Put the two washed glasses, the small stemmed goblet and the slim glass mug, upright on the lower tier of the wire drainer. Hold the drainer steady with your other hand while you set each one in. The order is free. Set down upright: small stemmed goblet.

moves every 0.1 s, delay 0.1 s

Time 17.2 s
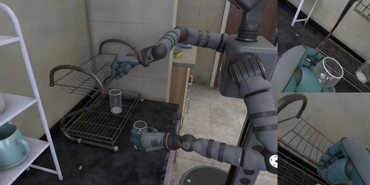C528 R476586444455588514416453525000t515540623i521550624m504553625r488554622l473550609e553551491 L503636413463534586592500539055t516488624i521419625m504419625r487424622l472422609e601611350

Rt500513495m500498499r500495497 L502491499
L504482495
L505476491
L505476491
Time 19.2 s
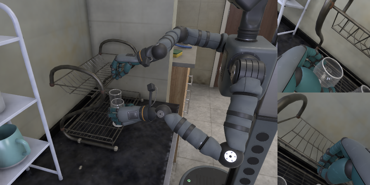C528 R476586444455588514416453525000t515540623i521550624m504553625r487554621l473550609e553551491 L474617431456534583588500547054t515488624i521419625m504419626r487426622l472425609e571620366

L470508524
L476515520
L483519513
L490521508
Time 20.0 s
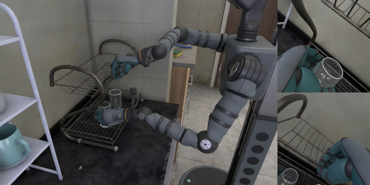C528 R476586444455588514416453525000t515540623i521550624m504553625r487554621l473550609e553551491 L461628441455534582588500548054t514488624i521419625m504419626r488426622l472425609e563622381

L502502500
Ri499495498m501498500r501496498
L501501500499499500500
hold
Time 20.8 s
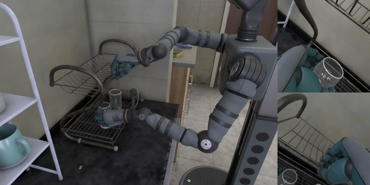C528 R476586445455588514416453525000t515540624i520550624m504553626r487554621l473550609e553551491 L461629441454534582587500549054t515488624i521419625m504420626r488426622l472425609e563622381

Lt500496500i500503500m500502500
Lt500501500i500499500m500499500r500499500l500499500
Lt500501500i500499500r500498500l500498500
Lt500501500i500498500m500498500r500497500l500497500
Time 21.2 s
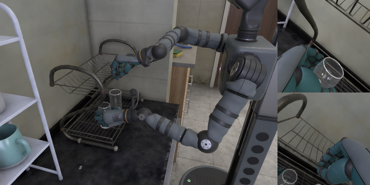C528 R476586445455588514416453525000t515540624i520550624m504553626r487554621l473550609e553551491 L461629441454534582587500549058t516491624i521418625m504418626r487425622l472424609e563622381

Lt500502500i500498500m500497500r500497500l500497500
Rr500497499 Lt499505500i500494500m500494500r500493500l500493500
Lt499507500i500492500m500492500r500486500l501488500
Lt500505500r500487500l501489499
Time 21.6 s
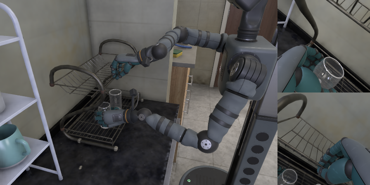C528 R476586445455588514416453525000t515540624i520550624m504553626r487554621l473550609e553551491 L461629441454534582587500549068t515495625i522412625m504412626r487417622l472414610e563622381

Lt500502500l501495499
Rt500510496i500496498m500498499r501498499 L502499500t500502500i499498500m500497500r500495499l500496498
Rt500503499i500499500m500499500r500499500 L504497497t500507500i499493500m500492500r500492499l499490496
Rt500499500i500501500m500501500r500501500l500501500 L507495491t500511500i500492501m500489500r500490500
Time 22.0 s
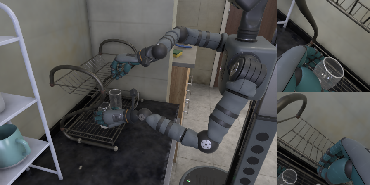C528 R476586445455588514416453525000t515539624i520550624m504553626r487554621l473550609e553551491 L462629440454534582587500549079t515500625i521406626m504406626r487406621l473408608e564622380

Rt500499500i500501500m500502500r500502500l500502500 L511492484r500492500l500493497
Rt500499500i500502500m500503500r500502500l500503500 L514489477i500496499r500495500l500495498
Rt500498500i500503500m500503500r500503500l500503500 L519487474r500498500e512492469
Rt500495500i500507500m500507500r500506500l500506500 L524486473e516490467
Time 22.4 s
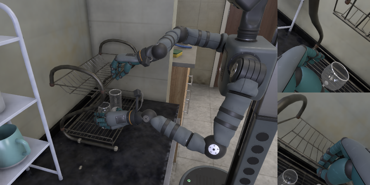C528 R476585444455588513416453525003t515537624i520553624m504557626r487557621l473553609e553551491 L467625430454534582587501549094t515509624i521401626m504398626r487397622l473400605e568621370

R504496501t500488500i500513501m501511499r500509500l500515500 L530484473e522490467
R506492501t500485500i500516501m500514499r500510500l500519500 L535483474e527488468
R509485499t500490500i500513501m500510500r500511500 L536483475e529486469
R513479498t500500501i500502500m500500501r500503501l500503500 L533483477e527484472
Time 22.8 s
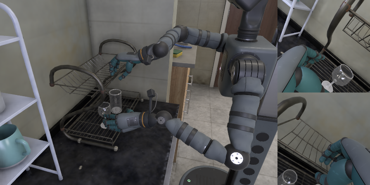C528 R478582444455588513416453525032t515523624i520569625m504571625r487568621l473572609e553549492 L481618418454535582587501549094t515509624i521402627m504398626r487397622l473400605e581615355

R519477496t500498500i500503500m500502500r500505501l500504500 L526487483e521486479
R523476495t500492500i500508500m500508500r500509500l500509500 L517492490e514489487
R526477494t500485500i501515501m500515500r500512500l500513500 L508496496e506494494
R527479493t500483500i500517500m500516500r500514500l500513500e506482497 L503498499e501498498
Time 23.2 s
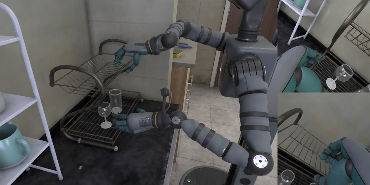C528 R488571441454588513416453525047t515516624i521578626m504578625r487578622l473581610e555542492 L489614413454534582587500549094t515509624i521402627m504398626r487397622l473400605e588611349

R521484495i500511500m500511500r500512500e507481496
R515489497e505487497
R508495499l500503499e502495498
hold
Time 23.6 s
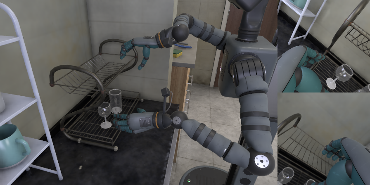C528 R494566439454588513416453525070t515504624i521589626m504589625r487590622l472589609e557536492 L489614412454534582587500549094t515509624i521402627m504398626r487397622l473400605e588611349

hold
hold
hold
hold
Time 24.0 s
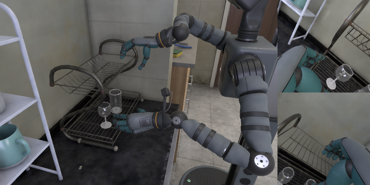C528 R494567439455588513416453525070t515504624i521589626m504589625r487590622l472592608e557536491 L489614413454534582587500549094t515509624i521402627m504398626r487397622l473400605e588611349

hold
hold
hold
hold
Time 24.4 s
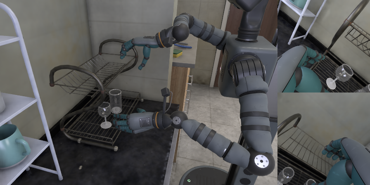C528 R494567439455588513416453525070t515504624i521589626m504589625r487590622l472592608e557536491 L489614413454534582587500549094t515509624i521402627m504398626r487397622l473400605e588611349

hold
hold
hold
hold
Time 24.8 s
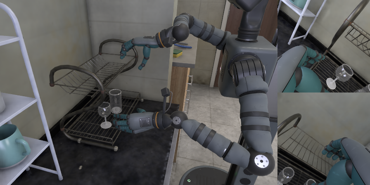C528 R494567439455588513416453525070t515504624i521589626m504589625r487590622l472592608e557536491 L489614413454534582587500549094t515509624i521402627m504398626r487397622l473400605e588611349

hold
hold
hold
hold
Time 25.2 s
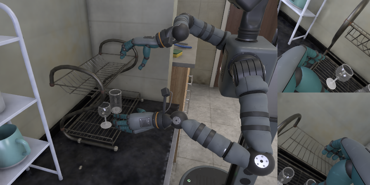C528 R494567439455588513416453525070t515504624i521589626m504589625r487590622l472592608e557536491 L489614413454534582587500549094t515509624i521402627m504398626r487397622l473400605e588611349

done
